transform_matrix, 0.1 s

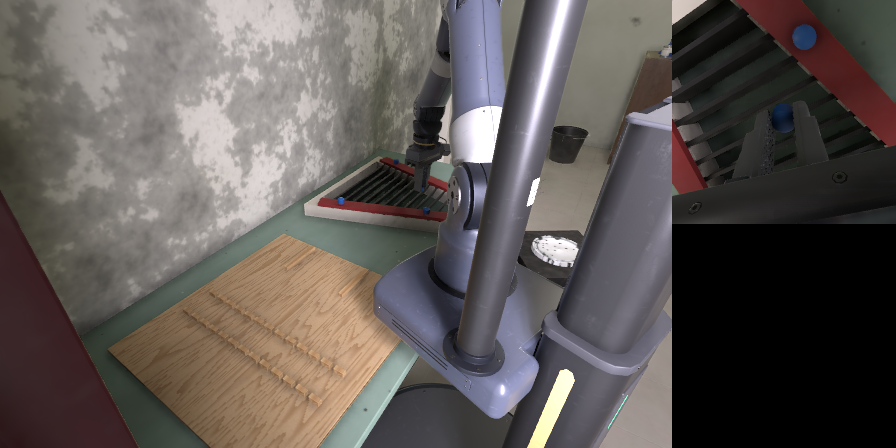R 419 -241 110, 0 1 -100, -11 99 1, 19. Base. Camera -269 546 615, 70 -49 -53, -59 -81 -3
matrix: -0.993 -0.114 -0.001 0.419 -0.114 0.993 0.010 -0.241 -0.001 0.010 -1.000 0.110; gripper: 0.019
base: 0.000 0.000 0.000

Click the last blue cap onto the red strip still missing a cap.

matrix: -0.994 -0.113 0.001 0.423 -0.113 0.994 0.004 -0.295 -0.001 0.004 -1.000 0.111; gripper: 0.000
